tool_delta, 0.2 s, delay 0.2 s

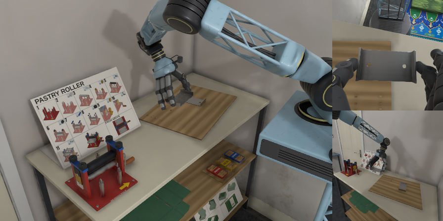R 53 667 1220, 47 83 -30, -55 0 -84, 114, tips 0 -71 176, 30 94 177, 0 66 179, -30 94 176. Camera 1707, 0 52 85, 100 1 0

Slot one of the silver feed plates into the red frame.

R470618470497501504485t500519501i500500499m500473500r500500500
